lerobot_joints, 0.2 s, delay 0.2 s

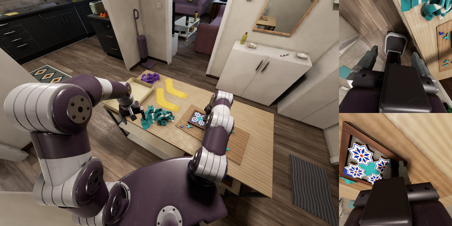R joints 39 75 10 55 0 41 -36, 460 -519 46, -1 0 -100, -6 -100 0, 20. L joints -20 17 9 107 0 48 20, 409 62 333, 0 0 -100, 0 -100 0, 94. Torso joints 770. Base. Camera 13 -24 876, 57 -17 -81, -29 -96 0
{"right_j1.pos": 39.5, "right_j2.pos": 75.1, "right_j3.pos": 9.6, "right_j4.pos": 54.6, "right_j5.pos": -0.2, "right_j6.pos": 40.8, "right_j7.pos": -36.0, "right_grip.pos": 22, "left_j1.pos": -19.8, "left_j2.pos": 16.6, "left_j3.pos": 9.0, "left_j4.pos": 106.5, "left_j5.pos": 0.0, "left_j6.pos": 47.9, "left_j7.pos": 19.8, "left_grip.pos": 100, "t1.pos": 769.6, "forward.pos": 0.0, "left.pos": 0.0, "turn_left.pos": 0.0}

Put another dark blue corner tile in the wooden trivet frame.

{"right_j1.pos": 39.5, "right_j2.pos": 75.3, "right_j3.pos": 9.5, "right_j4.pos": 54.3, "right_j5.pos": -0.2, "right_j6.pos": 41.1, "right_j7.pos": -36.5, "right_grip.pos": 38, "left_j1.pos": -19.8, "left_j2.pos": 16.6, "left_j3.pos": 9.0, "left_j4.pos": 106.5, "left_j5.pos": 0.0, "left_j6.pos": 47.9, "left_j7.pos": 19.8, "left_grip.pos": 100, "t1.pos": 769.6, "forward.pos": 0.0, "left.pos": 0.0, "turn_left.pos": 0.0}
